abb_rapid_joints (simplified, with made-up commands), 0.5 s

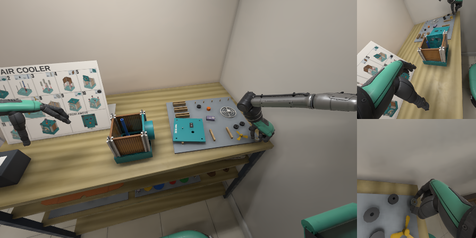R joints 93 59 -123 82 74 -90 151, 419 -486 26, -2 -3 -100, -55 -84 4, 10, tips 15 29 124, 15 63 125, 6 44 73, -10 40 65, -21 39 59. L joints 48 63 -35 87 100 -77 -35, 501 321 192, -13 -11 -98, -64 77 0, 96, tips 15 12 123, 21 -106 124, 4 -106 125, -13 -107 122, -28 -104 102. Torso joints 311. Base. Head -14 41. Camera 108 -20 550, 69 -18 -70, -23 -97 1
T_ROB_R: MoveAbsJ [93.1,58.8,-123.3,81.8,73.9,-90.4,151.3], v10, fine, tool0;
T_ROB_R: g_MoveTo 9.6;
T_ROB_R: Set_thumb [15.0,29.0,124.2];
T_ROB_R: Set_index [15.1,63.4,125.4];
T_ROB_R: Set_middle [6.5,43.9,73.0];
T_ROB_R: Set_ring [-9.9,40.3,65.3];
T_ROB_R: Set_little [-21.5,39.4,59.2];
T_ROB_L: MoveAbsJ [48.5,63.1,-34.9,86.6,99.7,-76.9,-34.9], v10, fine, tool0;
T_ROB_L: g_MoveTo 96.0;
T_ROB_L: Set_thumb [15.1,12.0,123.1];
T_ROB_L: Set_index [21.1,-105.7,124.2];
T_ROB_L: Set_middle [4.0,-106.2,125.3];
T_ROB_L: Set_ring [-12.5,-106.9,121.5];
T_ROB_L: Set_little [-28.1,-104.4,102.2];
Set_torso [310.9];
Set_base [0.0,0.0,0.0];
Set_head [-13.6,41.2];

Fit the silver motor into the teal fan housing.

T_ROB_R: MoveAbsJ [94.9,60.2,-122.7,83.6,73.6,-92.4,150.8], v30, fine, tool0;
T_ROB_R: g_MoveTo 0.0;
T_ROB_R: Set_thumb [16.0,40.0,121.2];
T_ROB_R: Set_index [17.1,54.1,122.8];
T_ROB_R: Set_middle [6.5,44.0,67.1];
T_ROB_R: Set_ring [-9.9,40.2,59.3];
T_ROB_R: Set_little [-20.9,39.5,54.6];
Set_base [0.1,0.0,0.0];
Set_head [-13.5,41.2];
